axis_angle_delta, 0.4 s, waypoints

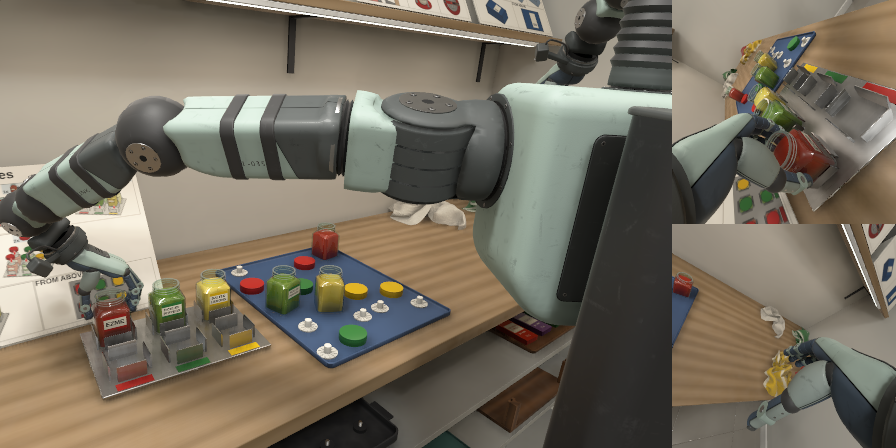R 462 -103 396, 0 0 -100, 100 0 0, 81, tips 13 -10 103, 18 89 104, 3 90 105, -11 90 102. L 282 648 66, 0 0 -100, -54 84 0, 53, tips 13 -5 104, 18 -71 105, 3 -71 105, -10 -70 102. Base. Camera -428 333 485, 94 -6 -33, -4 -100 7

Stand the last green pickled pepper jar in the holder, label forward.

right position: 0.0 0.0 0.0; rotation: 0.70 -0.70 0.12 0.1
left position: 0.2 -0.5 4.4; gripper: 6.6; thumb: 0.0 0.6 0.0; index: 0.0 -0.9 0.0; middle: 0.0 -0.9 0.0; ring: 0.0 -1.0 0.0
base: 0.0 0.0 0.0
